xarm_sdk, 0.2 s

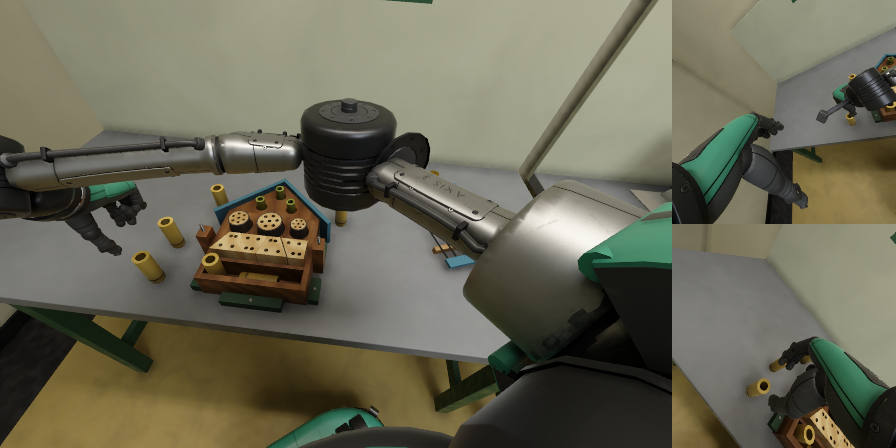R 531 132 145, 0 0 -100, 97 -24 0, 48, tips 15 16 124, 24 79 126, 7 79 125, -10 41 66, -21 39 59. L 409 331 397, 0 0 -100, -99 16 0, 96, tips 15 12 123, 21 -106 124, 4 -106 125, -13 -107 122, -28 -104 102. Base. Head -28 43. Camera 114 -39 504, 58 -34 -74, -46 -88 4
right.set_servo_cartesian([531.2, 132.4, 144.8, 180.0, -0.2, 76.1])
right.set_gripper_position(425)
right.move_thumb(15.0, 15.9, 124.4)
right.move_index(23.9, 78.7, 125.6)
right.move_middle(6.6, 79.1, 124.8)
right.move_ring(-9.6, 40.6, 65.7)
right.move_little(-21.4, 39.1, 59.3)
left.set_servo_cartesian([409.3, 330.7, 396.7, -179.8, -0.1, -99.4])
left.set_gripper_position(850)
left.move_thumb(15.1, 12.0, 123.1)
left.move_index(21.1, -105.7, 124.2)
left.move_middle(4.0, -106.2, 125.3)
left.move_ring(-12.5, -106.9, 121.5)
left.move_little(-28.1, -104.4, 102.2)
base.move(0.0, 0.0, 0.0)
head.move(-27.8, 43.0)

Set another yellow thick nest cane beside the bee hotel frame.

right.set_servo_cartesian([531.4, 132.9, 118.1, 180.0, -0.1, 76.1])
right.set_gripper_position(399)
right.move_thumb(15.0, 19.6, 124.4)
right.move_index(23.9, 77.1, 125.5)
right.move_middle(6.6, 77.1, 124.8)
right.move_ring(-9.6, 39.7, 66.1)
right.move_little(-21.2, 39.2, 59.4)
left.set_servo_cartesian([409.6, 330.8, 396.4, -179.8, -0.1, -99.4])
base.move(0.0, -0.1, 0.0)
